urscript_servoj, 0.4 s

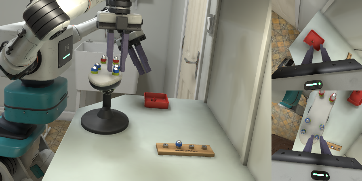R joints 134 46 -95 105 -53 108 -46, 357 -206 224, 0 0 -100, 95 33 0, 28. L joints 118 52 -90 128 90 -84 -52, 441 158 140, 50 -11 -86, 65 -61 45, 30. Torso joints 297. Base. Camera 461 -1227 450, -3 96 -28, 100 6 8
servoj([2.3390, 0.8077, -1.6502, 1.8280, -0.9199, 1.8783, -0.7978]) # right
rq_move(199) # right
servoj([2.0600, 0.9029, -1.5647, 2.2329, 1.5662, -1.4625, -0.8989]) # left
rq_move(195) # left
set_torso([0.297])
set_base([0.000, 0.000, 0.0000])

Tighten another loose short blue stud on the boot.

servoj([2.3372, 0.8052, -1.6462, 1.8229, -0.9165, 1.8832, -1.6533]) # right
servoj([2.0621, 0.9027, -1.5629, 2.2311, 1.5697, -1.4645, -0.9004]) # left
set_torso([0.295])
